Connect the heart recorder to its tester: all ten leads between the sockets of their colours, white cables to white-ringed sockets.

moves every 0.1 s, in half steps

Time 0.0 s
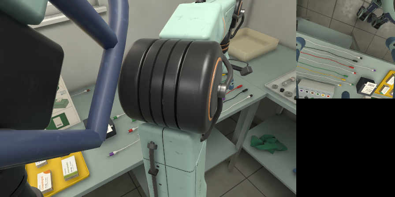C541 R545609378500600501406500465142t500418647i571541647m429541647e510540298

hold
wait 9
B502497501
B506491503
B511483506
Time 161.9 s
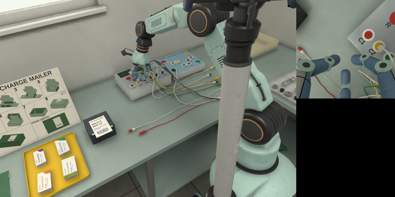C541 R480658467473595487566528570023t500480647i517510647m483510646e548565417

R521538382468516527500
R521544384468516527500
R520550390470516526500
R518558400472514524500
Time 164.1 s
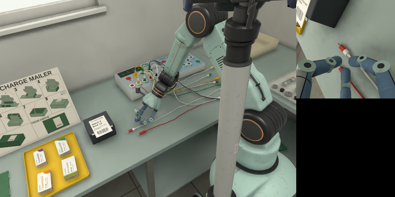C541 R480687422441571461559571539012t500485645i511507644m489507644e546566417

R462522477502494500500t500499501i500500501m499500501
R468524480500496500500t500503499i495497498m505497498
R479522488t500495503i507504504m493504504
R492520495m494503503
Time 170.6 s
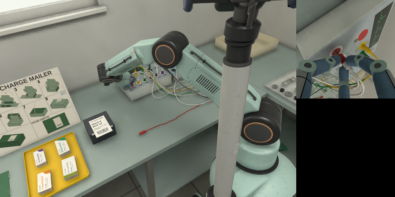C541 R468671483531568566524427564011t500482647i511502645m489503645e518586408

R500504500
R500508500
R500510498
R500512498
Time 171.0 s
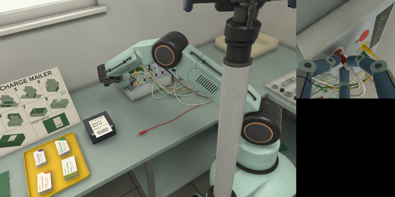C541 R468672482530568566524427564012t500482647i511504645m489504645e518587408

R500512500
hold
R500506502
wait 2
R500502500i493498497m507499497
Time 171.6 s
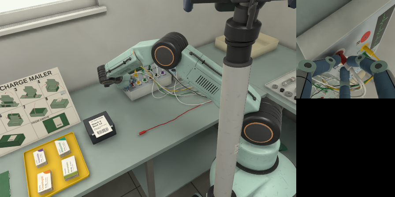C541 R468673482531568566524427564012t500482647i511504645m489505645e517587408

R500500500498500500500i499500500m501500500
R502494504483500507500t500498500i502501500m498501500
R504488506467500517500t500496500i503502500m497502500
R505486508459500519500t500497500
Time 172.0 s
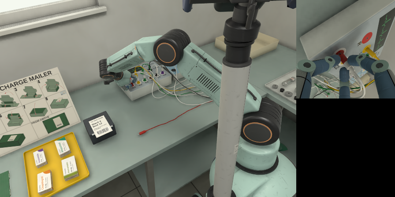C541 R468672482527577558527437572016t500480647i514505645m486505646e520584410

R504486506459500519500
R502486506459502519500
R503486508457502519500
R503486508457500519500i502502500m498502500
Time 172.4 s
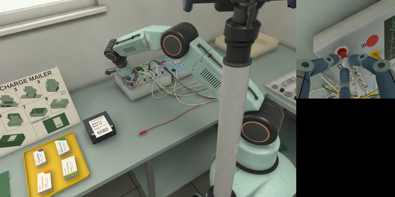C541 R469669483515594531535466587020t500479647i515506645m485507646e526582416

R503488508461500519500i502503501m498503501
R502494504477500512500i502503501m498503501
R502498500490500505500i502502501m498502501
hold
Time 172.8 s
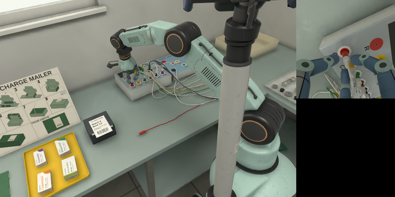C541 R469668483506599513536486592024t500479647i517509646m483509646e529584421

R500500500
Rt500505500i496498500m504498500
R500500502
R500498504502500500500t500505500i496498500m505498500
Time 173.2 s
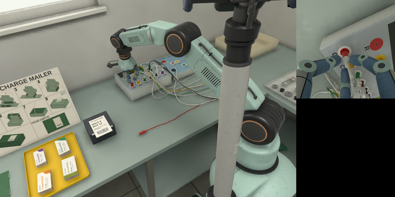C541 R469668483506599512536486592019t500482647i515508646m485509647e529584421

R500498504t500505500i496498500m505497500
Rt500505500i496498500m505497500
Rt500505500i496498500m505497500
Rt500505500i496498500m505497500
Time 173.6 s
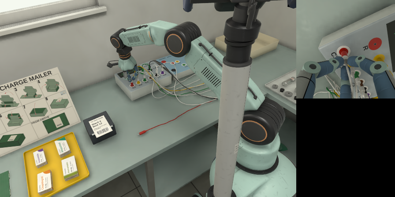C541 R469668484506599513536486592008t500488647i511506646m490506647e529584421

R500506500t500505500i496498500m505497500
R500512500t500505500i496498500m505497500
R500516500t500502500i499500500m502499499
R500520500t500504498i494496497m507496496
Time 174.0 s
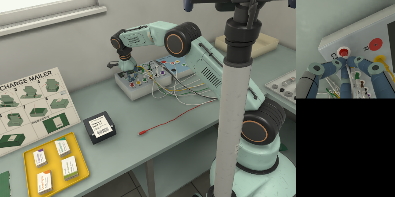C541 R469669484505599514537485592002t500493647i509506648m493505648e529584421

R500524500t500508496i489493494m512493493
R500528500t500509495i486492492m514491492
R500532500
R498530502
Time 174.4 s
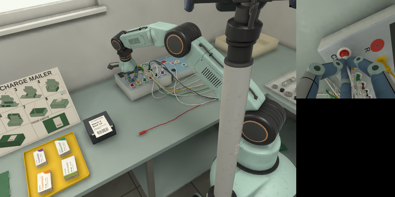C541 R469670484505599514537485592000t500495645i509505647m494504647e529585421

R498532502
hold
hold
hold
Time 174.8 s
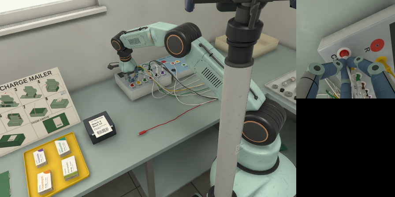C541 R469670484505599514537485592000t500495645i509505647m494504647e529585421

hold
R498522502t500506497i488493493m512492493
R498514502t500505498i490494495m510493495
R498504500t500504498i491495495m509494495
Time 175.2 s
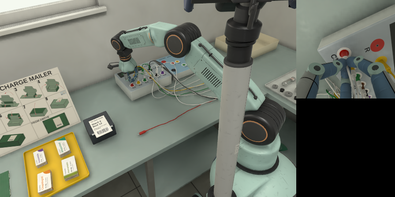C541 R469670484506599514536485592000t500495646i509505647m494504647e529585421

R498498500i492495496m508495496
R498496500t500503498i492496496
Rt500504498i492496496m507495496
Rt500504498i493496496
Rm508496496
Rt500504498m507496496
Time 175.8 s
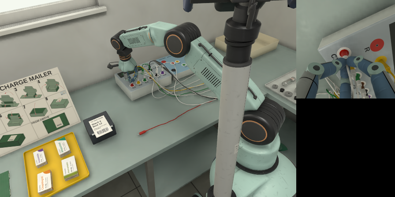C541 R469669484506599513537486592001t500493646i509505648m493504648e529585421

Rt500500499i497498497m503499497
R498494500t500493500i503502498m496503498
R498480500498498498500t500488500i507505499m491506499
R500462498498494496500i508505500m491506499
R501452484493482492500i506504501m493504501
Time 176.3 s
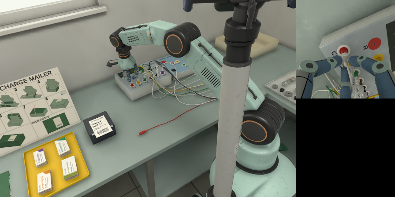C541 R468666484506599512535486593013t500485646i513507646m488507646e529584421

R501448468489468489500
R502458452485458483500
R501474440480452479500
R501486438480450479500
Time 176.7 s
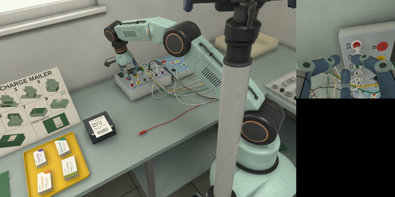C541 R469657476514599507509492599023t500481646i517510647m483510647e528582418

R501494438480448479500
R503500438480448477500
R501506440480448477500
R501510440480450479500
